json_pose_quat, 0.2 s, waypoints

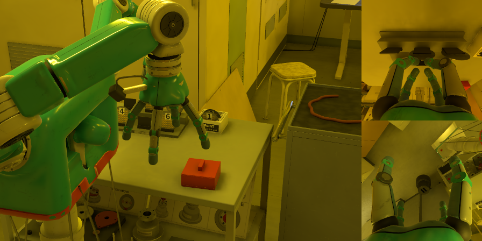R 417 -311 1355, 0 0 -100, -1 100 0, 126, tips 0 -73 123, 72 0 123, 0 72 123, -72 0 123. L 43 738 1026, -1 -24 -97, 73 67 -17, 19, tips 0 16 123, 16 0 123, 0 -16 123, -16 0 123. Base. Camera 664 -1104 1777, -24 87 -42, 97 26 -1
{"right": {"position": [0.417, -0.311, 1.355], "rotation": [0.001, 0.004, -1.000, -0.001], "gripper": 0.126, "thumb": [0.000, -0.073, 0.123], "index": [0.072, 0.000, 0.123], "middle": [0.000, 0.072, 0.123], "ring": [-0.072, 0.000, 0.123]}, "left": {"position": [0.043, 0.738, 1.026], "rotation": [0.044, 0.392, 0.912, -0.112], "gripper": 0.019, "thumb": [0.000, 0.016, 0.123], "index": [0.016, 0.000, 0.123], "middle": [0.000, -0.016, 0.123], "ring": [-0.016, 0.000, 0.123]}, "base": [0.000, 0.000, 0.000]}

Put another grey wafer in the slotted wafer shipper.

{"left": {"position": [0.044, 0.735, 1.020], "rotation": [0.043, 0.392, 0.912, -0.115], "middle": [0.000, -0.017, 0.123]}}
